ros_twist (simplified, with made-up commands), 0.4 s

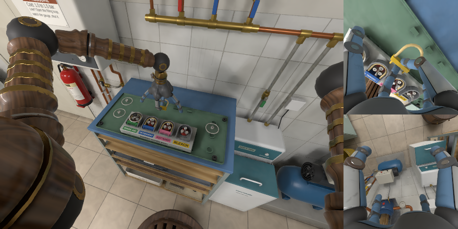R 516 -705 260, 0 0 -100, 84 54 0, 195, tips 0 -110 179, 109 0 179, 0 109 179, -109 0 179. L 665 277 100, 0 6 -100, 100 1 0, 8, tips 0 13 179, 124 0 173, 0 -14 179, -124 0 173. Base. Camera 112 25 709, 63 21 -75, 32 -95 0

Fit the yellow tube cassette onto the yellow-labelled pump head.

right_twist: {linear: {x: 0.000, y: -0.001, z: 0.000}, angular: {x: 0.00, y: 0.00, z: 0.00}}
right_gripper: {position: 0.195}
right_thumb: {thumb_x: 0.000, thumb_y: 0.000, thumb_z: 0.000}
right_index: {index_x: 0.000, index_y: 0.000, index_z: 0.000}
right_middle: {middle_x: 0.000, middle_y: 0.000, middle_z: 0.000}
right_ring: {ring_x: 0.000, ring_y: 0.000, ring_z: 0.000}
left_twist: {linear: {x: -0.138, y: -0.176, z: 0.040}, angular: {x: 0.00, y: 0.00, z: 0.00}}
left_gripper: {position: 0.000}
left_thumb: {thumb_x: 0.000, thumb_y: 0.000, thumb_z: 0.000}
left_index: {index_x: -0.003, index_y: 0.000, index_z: 0.001}
left_middle: {middle_x: 0.000, middle_y: 0.000, middle_z: 0.000}
left_ring: {ring_x: 0.010, ring_y: 0.000, ring_z: 0.008}
cmd_vel: {linear: {x: 0.000, y: 0.000}, angular: {z: 0.000}}
